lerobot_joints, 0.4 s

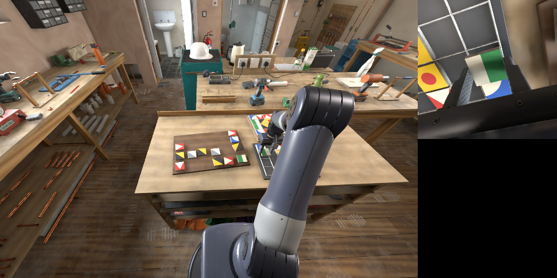R joints 20 43 82 0 55 -22, 519 -164 54, 1 0 -100, -3 100 0, 47. Torso joints 508. Base. Camera 22 152 674, 69 -1 -72, -1 -100 0
{"j1.pos": 19.8, "j2.pos": 42.5, "j3.pos": 81.8, "j4.pos": 0.4, "j5.pos": 55.3, "j6.pos": -22.0, "grip.pos": 43, "t1.pos": 507.9, "forward.pos": 0.0, "left.pos": 0.0, "turn_left.pos": 0.0}

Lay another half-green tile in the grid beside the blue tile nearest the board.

{"j1.pos": 19.7, "j2.pos": 43.2, "j3.pos": 81.9, "j4.pos": 0.4, "j5.pos": 54.4, "j6.pos": -21.9, "grip.pos": 37, "t1.pos": 507.8, "forward.pos": -0.2, "left.pos": -0.2, "turn_left.pos": 0.0}
